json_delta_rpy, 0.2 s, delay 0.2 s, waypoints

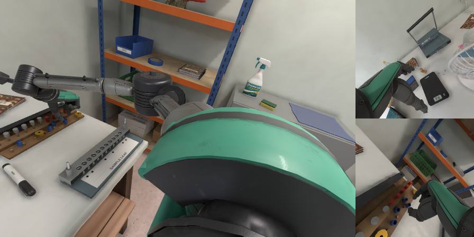R 624 -478 800, 0 -7 -100, 21 -97 7, 14, tips 15 26 124, 15 67 126, 6 44 74, -9 40 66, -21 39 59. L 516 242 1132, 0 0 -100, -100 0 0, 96, tips 15 12 123, 21 -106 124, 4 -106 125, -13 -107 122, -28 -104 102. Base. Head -72 30. Camera 128 -86 1227, 15 -82 -55, -93 -31 21

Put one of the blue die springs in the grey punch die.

{"right": {"position": {"x": 1.3, "y": 2.5, "z": -18.0}, "rotation": {"roll": 0.0, "pitch": 0.0, "yaw": 0.1}, "grip": 0.05, "thumb": {"thumb_x": 0.1, "thumb_y": 6.1, "thumb_z": 0.0}, "index": {"index_x": 1.0, "index_y": -8.1, "index_z": 0.1}, "middle": {"middle_x": 0.1, "middle_y": -0.1, "middle_z": 0.5}, "ring": {"ring_x": 0.0, "ring_y": 0.1, "ring_z": 0.8}, "little": {"little_x": -0.3, "little_y": -0.4, "little_z": 1.2}}, "left": {"position": {"x": -0.3, "y": 0.0, "z": -0.5}, "rotation": {"roll": -0.1, "pitch": 0.2, "yaw": 0.1}}, "base": {"forward": 0.0, "left": 0.3, "turn_left": 0.0}, "head": {"pan": 0.1, "tilt": 0.0}}
